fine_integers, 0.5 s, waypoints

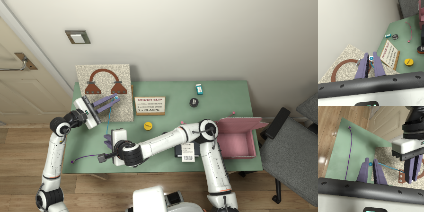R 473 98 217, 53 36 -76, 85 -24 48, 14. L 634 18 248, 37 -86 -36, -89 -23 -39, 14. Base. Camera 180 -35 1165, 36 -12 -92, -31 -95 0
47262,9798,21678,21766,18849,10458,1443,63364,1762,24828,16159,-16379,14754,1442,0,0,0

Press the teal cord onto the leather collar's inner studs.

47299,9567,21683,21866,18749,10458,18,63361,1591,24824,16171,-16393,14735,0,-1018,-55,1085
